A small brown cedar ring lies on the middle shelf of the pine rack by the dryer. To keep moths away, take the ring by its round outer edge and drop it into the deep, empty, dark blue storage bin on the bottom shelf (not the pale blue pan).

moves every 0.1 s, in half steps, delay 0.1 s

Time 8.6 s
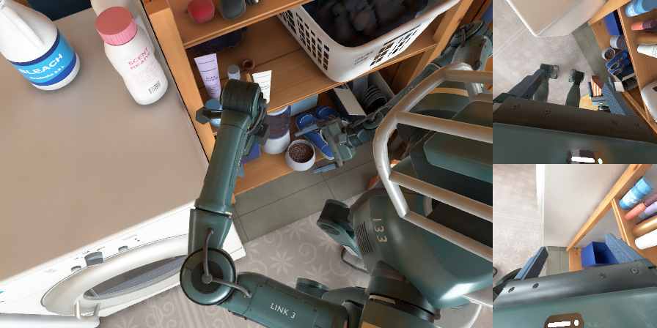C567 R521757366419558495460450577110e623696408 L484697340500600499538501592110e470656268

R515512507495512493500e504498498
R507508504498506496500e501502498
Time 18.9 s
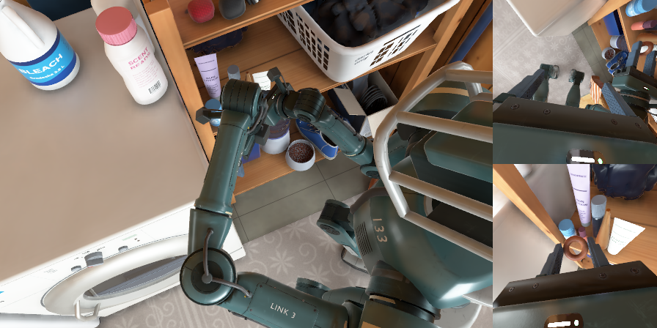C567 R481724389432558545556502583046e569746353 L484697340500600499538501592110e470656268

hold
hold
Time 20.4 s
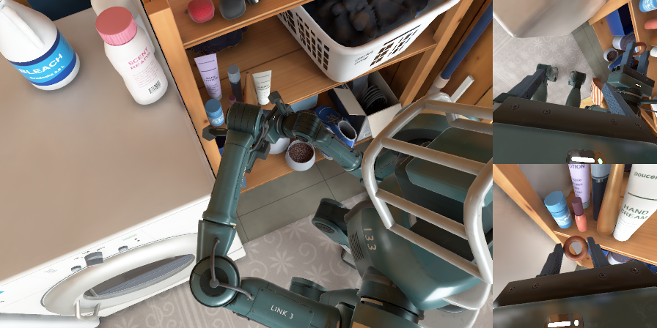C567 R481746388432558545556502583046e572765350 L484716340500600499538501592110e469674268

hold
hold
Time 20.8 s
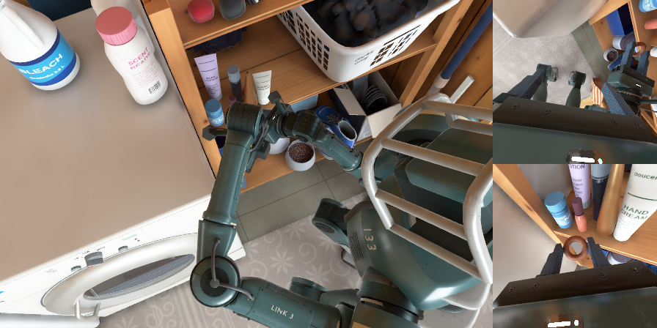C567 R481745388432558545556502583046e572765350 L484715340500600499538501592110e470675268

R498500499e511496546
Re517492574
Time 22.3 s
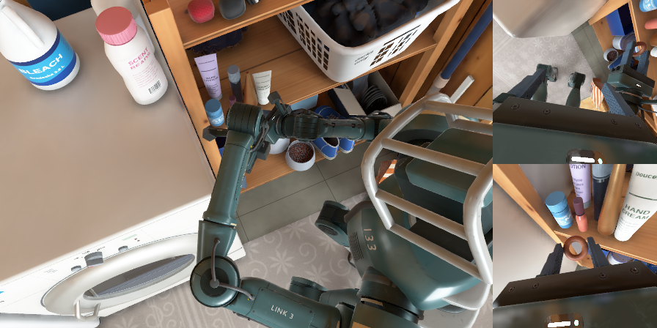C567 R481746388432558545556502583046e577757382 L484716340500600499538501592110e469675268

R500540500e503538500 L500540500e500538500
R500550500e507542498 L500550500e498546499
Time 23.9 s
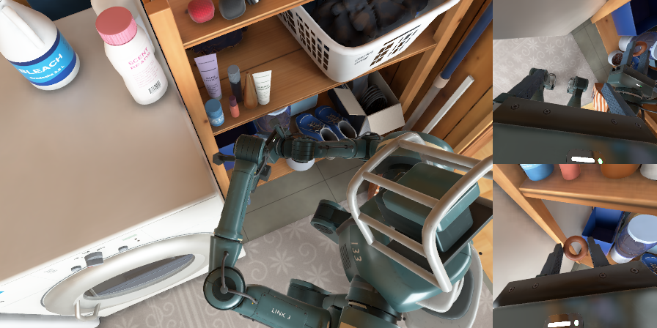C567 R481781388432558545556502583046e578791382 L484751340500600499538501592110e469709268

R500542500e500542500 L500542500e500542500
R500540500e500542500 L500538500e500540500
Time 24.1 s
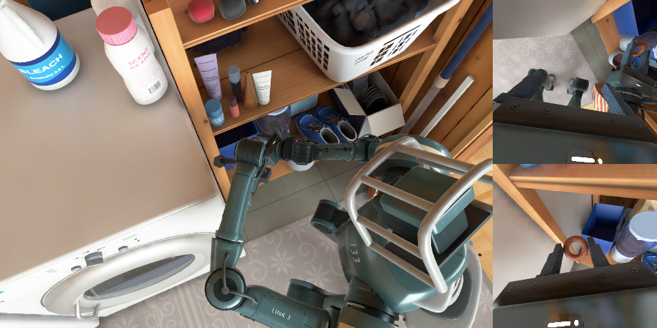C567 R481785388432558545556502583046e578795382 L484755340500600499538501592110e469714268

R500540500e500542500 L500540500e500540500
R500540500e500542500 L500540500e500540500
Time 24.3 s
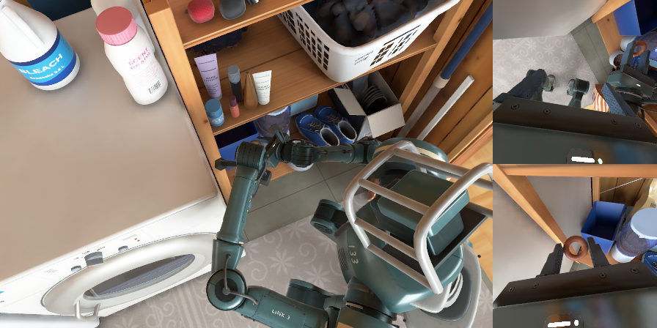C567 R481790388432559545556502583046e578800382 L484760340500600499538501592110e469718268

R500542500e500542500 L500542500e500542500
R500542500e500542500 L500542500e500542500
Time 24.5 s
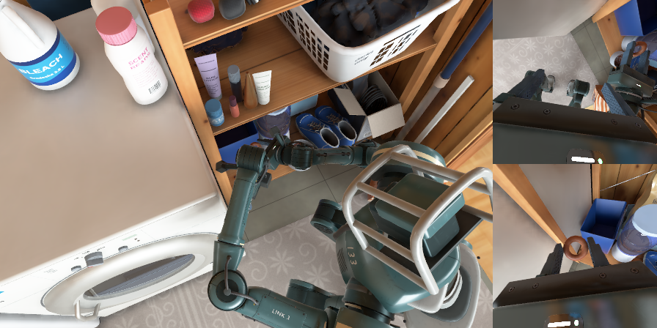C567 R481794388432558545556502583046e578804382 L484764340500600499538501592110e469722268

R500538500e499542502 L500538500e500540500
R500528500e492540504 L500528500e502536501
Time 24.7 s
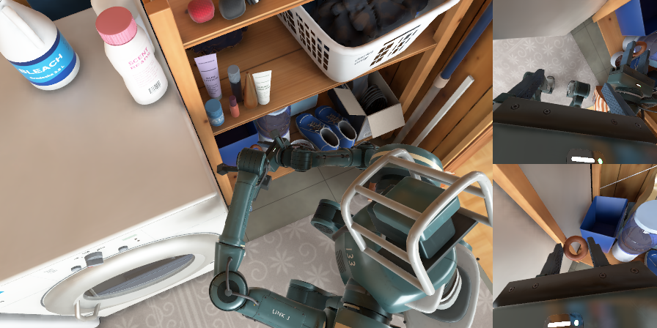C567 R481798388432558545556502583046e578808382 L484769340500600499538501592110e469727268

R500516500e493526502 L500516500
Re497512500
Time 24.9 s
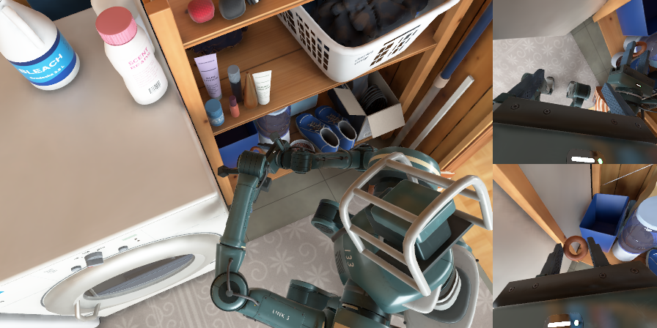C567 R481802388432558545556502583046e577813382 L484772340500600499538501592110e469731268

hold
L500502500
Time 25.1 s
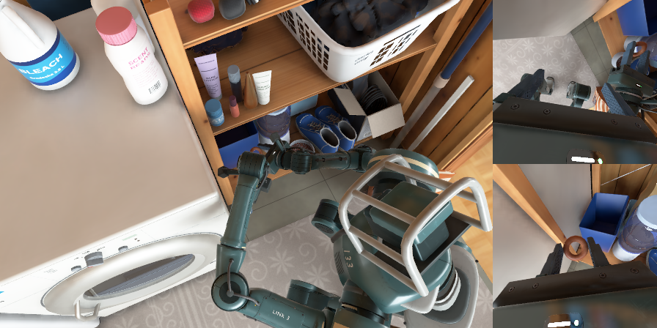C567 R481802388432558545556502583046e577814382 L484772340500600499538501592110e470732268

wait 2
R487518515498502499500
R476532532497506497500
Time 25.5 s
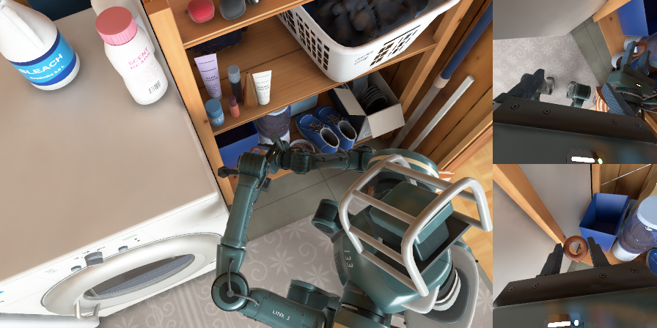C567 R481802388432558545556502583046e577814382 L484773340500600499538501592110e470732268

R465546549497508495500
R460554558495510493500
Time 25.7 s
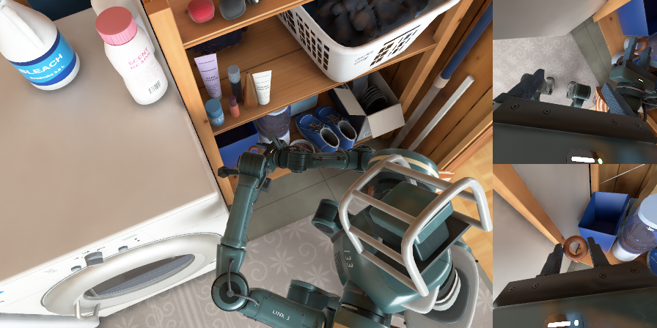C567 R479806392434560546558502581046e576814382 L484773340500600499538501592110e470732268

R457564568495510493500
R456568572495510493500
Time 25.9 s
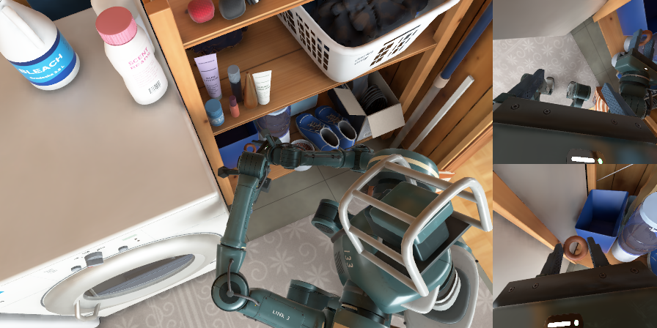C567 R474811398437562547561502579046e574814382 L484773340500600499538501592110e470732268

R454572574494512492500
R454572574494512492500
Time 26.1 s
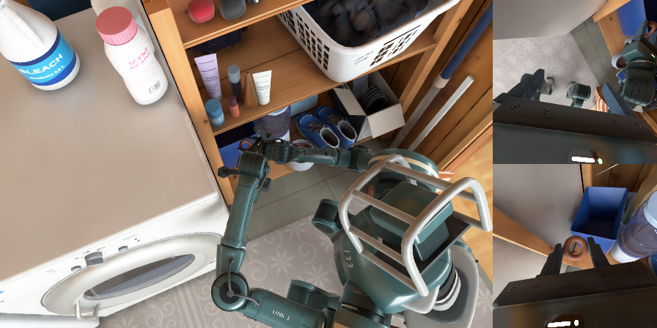C567 R470818405441565548564502577046e571813383 L484773340500600499538501592110e470732268

R457572576492512494500
R460574576492512494500
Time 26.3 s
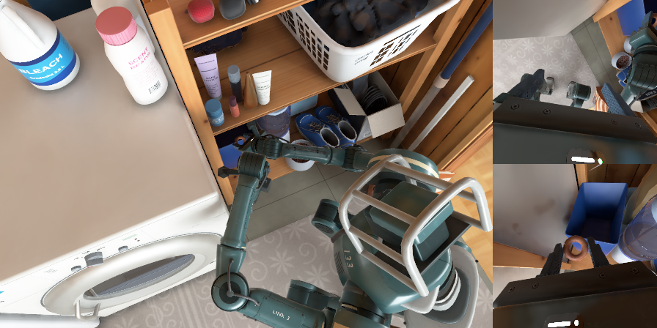C567 R465826413445567549568502574046e567812383 L484773340500600499538501592110e470732268

R463576573492512494500
R467580571492510491500
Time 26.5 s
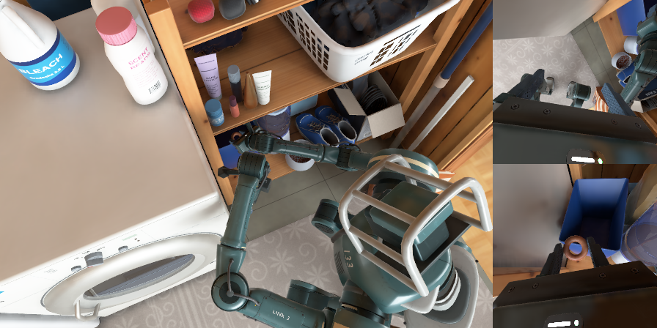C567 R460833421449570550571502570046e562810383 L484773340500600499538501592110e470732268

R471582569491510492500
R476582563492512494500
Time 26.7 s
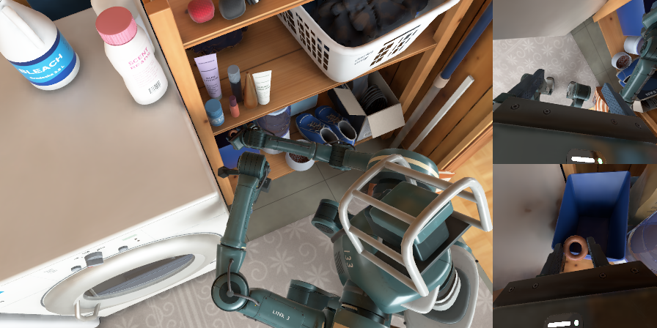C567 R457842429453573550574502567046e555807383 L484773340500600499538501592110e470732268

R485578553492512494500
R494568542492510494500
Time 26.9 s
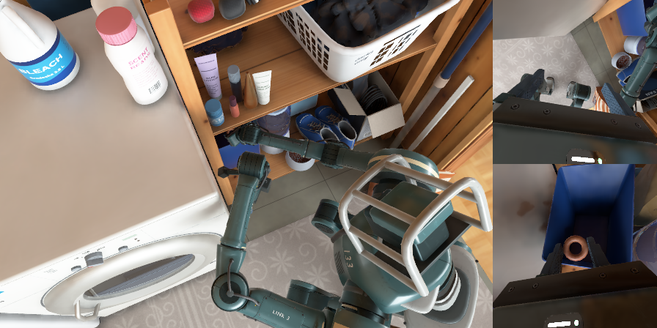C567 R454851436457576549577502564046e548803383 L484773340500600499538501592110e470732268

R501554527494506495500
R504542517495504496500
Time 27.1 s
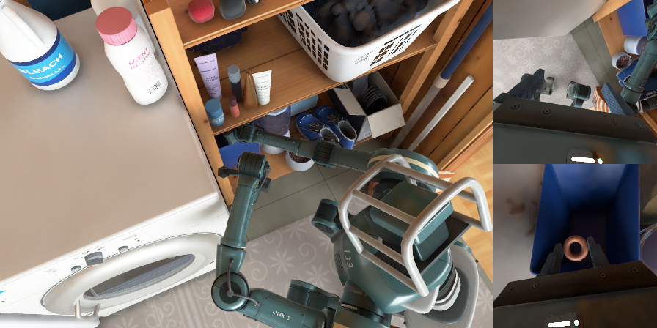C567 R454858441461578548579502561046e542799383 L484773340500600499538501592110e470732268

R504524508
R502508504500502500500
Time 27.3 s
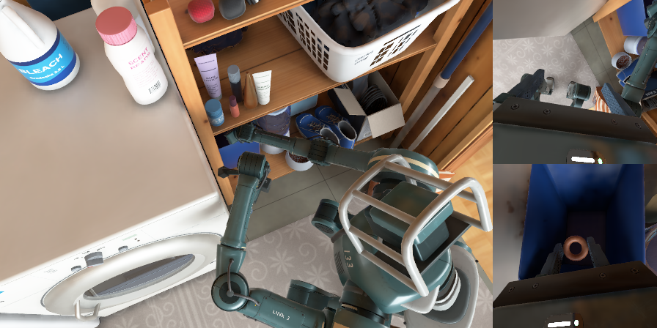C567 R454863443463580548580502560046e537795383 L484773340500600499538501592110e470732268

hold
hold
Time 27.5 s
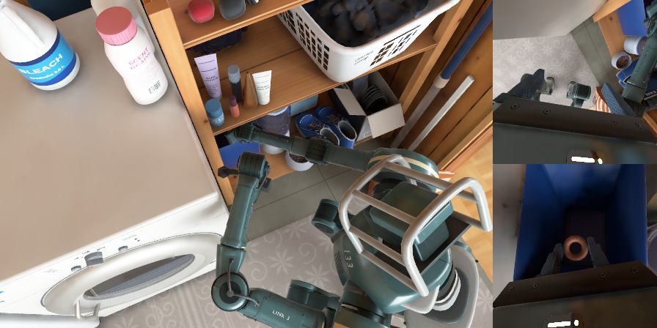C567 R454863444463580548581502559046e536794383 L484773340500600499538501592110e470732268

R500500500500500500522
hold
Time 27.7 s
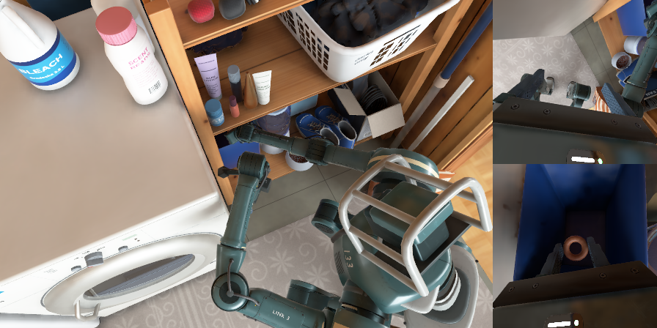C567 R454864444463580548581502559046e536794383 L484773340500600499538501592110e470732268

hold
hold
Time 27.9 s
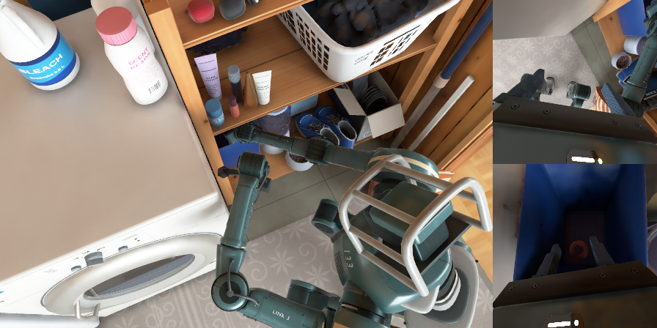C567 R454864444463580548581502559060e536794383 L484773340500600499538501592110e470732268

hold
hold
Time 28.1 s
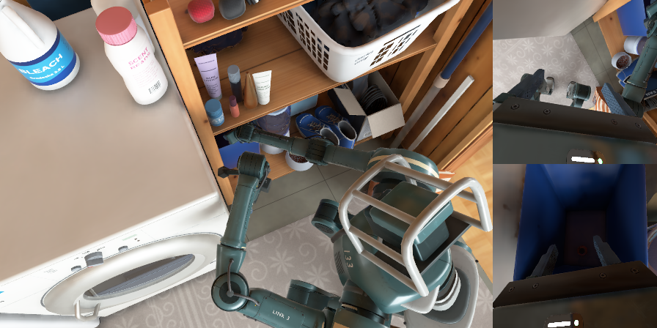C567 R454864444463580548581502559068e536794383 L484773340500600499538501592110e470732268

R498478493502498501500
R499456486503496503500
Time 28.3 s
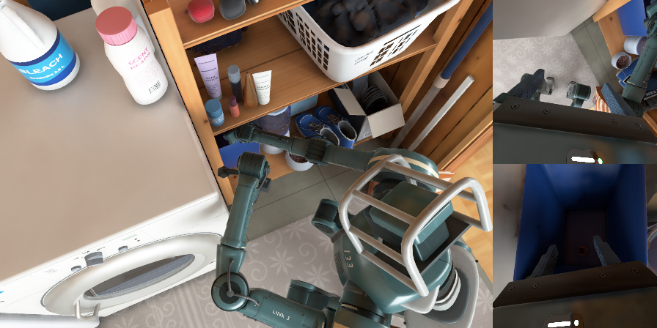C567 R454863444463580548581502559068e536794383 L484773340500600499538501592110e470732268

R502440476506494502500
R505434463507492504500e556538508
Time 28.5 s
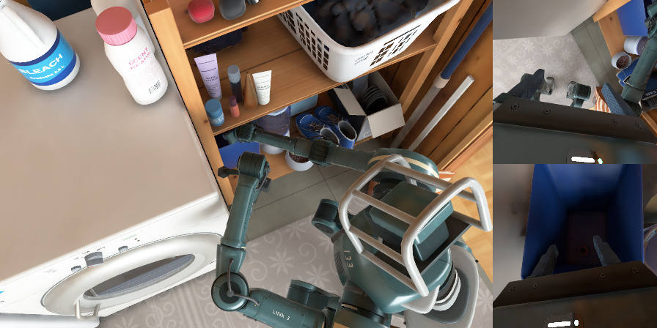C567 R454859442462579548580502560068e541798383 L484773340500600499538501592110e470732268

R511428452508490506500
R518426444508488506500
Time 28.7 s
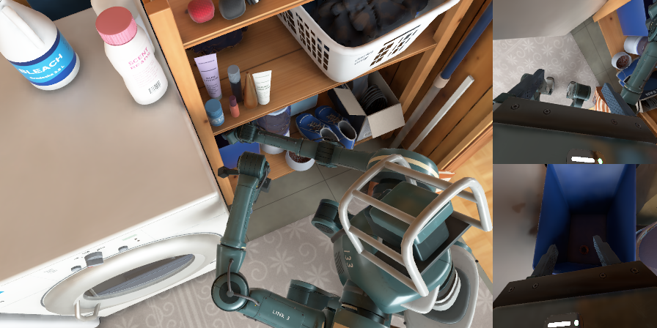C567 R454852438459577549578501563068e546802384 L484773340500600499538501592110e470732268

R524426440508488506500
R526428438508490506500
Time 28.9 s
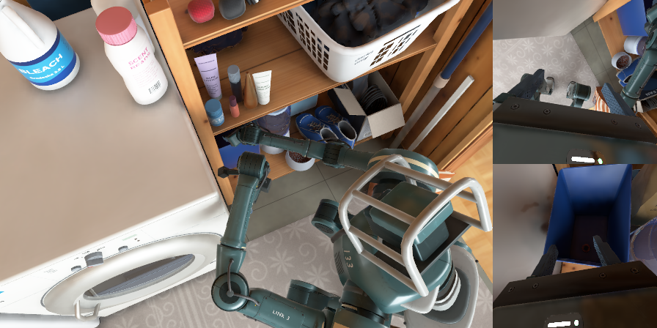C567 R456844432455575549575501566068e553806384 L484773340500600499538501592110e470732268

R527436442506492508500
R527446449505492507500
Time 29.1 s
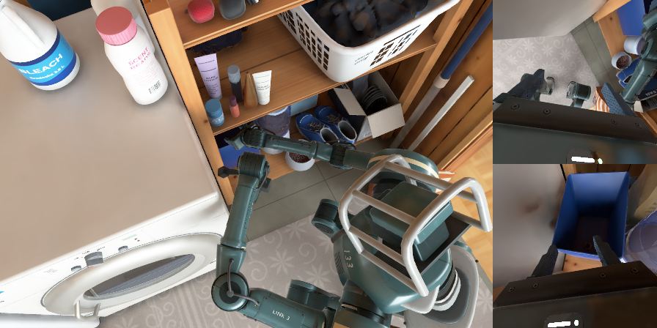C567 R459837425452572549572501569068e559809384 L484773340500600499538501592110e470732268

R522458458505492504500
R514468467503494503500
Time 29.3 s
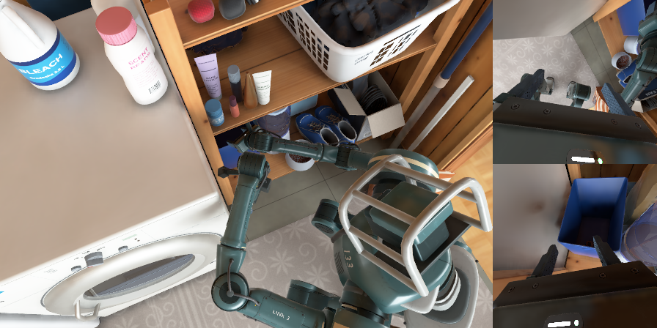C567 R462831419448570549570502571068e563810384 L484773340500600499538501592110e470732268

R508482481
hold
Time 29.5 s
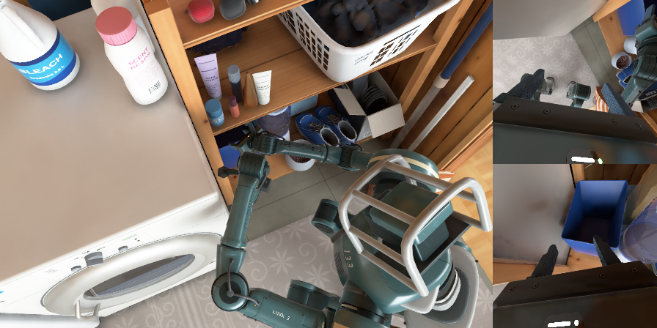C567 R464827416446569549568502573068e565811383 L484773340500600499538501592110e470732268

R500500500
hold
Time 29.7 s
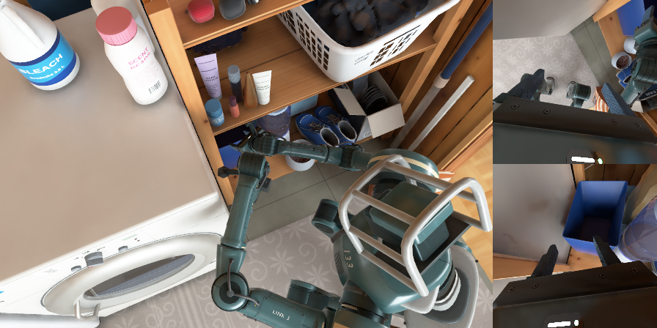C567 R464826415446569549568502573068e566811383 L484773340500600499538501592110e470732268

hold
hold
